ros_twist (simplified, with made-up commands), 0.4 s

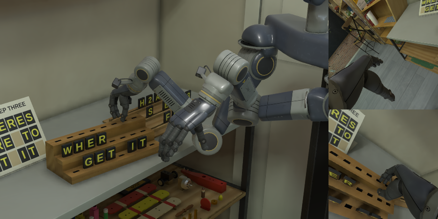R 469 -449 139, 3 -7 -100, 28 -96 8, 20, tips 15 29 125, 24 65 126, 6 65 125, -10 41 64, -21 39 59. L 505 114 261, 0 0 -100, -100 0 0, 96, tips 15 12 123, 21 -106 124, 4 -106 125, -13 -107 122, -28 -104 102. Base. Camera 1078 1220 843, -40 -85 -36, -91 42 2

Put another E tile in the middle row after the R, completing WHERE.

right_twist: {linear: {x: -0.194, y: -0.114, z: -0.011}, angular: {x: -0.01, y: 0.00, z: 0.15}}
right_gripper: {position: 0.021}
right_thumb: {thumb_x: 0.000, thumb_y: 0.000, thumb_z: 0.000}
right_index: {index_x: 0.000, index_y: 0.000, index_z: 0.000}
right_middle: {middle_x: 0.000, middle_y: 0.000, middle_z: 0.000}
right_ring: {ring_x: 0.000, ring_y: 0.000, ring_z: 0.003}
right_little: {little_x: 0.000, little_y: 0.000, little_z: 0.000}
left_twist: {linear: {x: 0.000, y: -0.001, z: 0.000}, angular: {x: 0.00, y: 0.00, z: 0.00}}
left_gripper: {position: 0.096}
left_thumb: {thumb_x: 0.000, thumb_y: 0.000, thumb_z: 0.000}
left_index: {index_x: 0.000, index_y: 0.000, index_z: 0.000}
left_middle: {middle_x: 0.000, middle_y: 0.000, middle_z: 0.000}
left_ring: {ring_x: 0.000, ring_y: 0.000, ring_z: 0.000}
left_little: {little_x: 0.000, little_y: 0.000, little_z: 0.000}
cmd_vel: {linear: {x: 0.000, y: 0.000}, angular: {z: 0.000}}
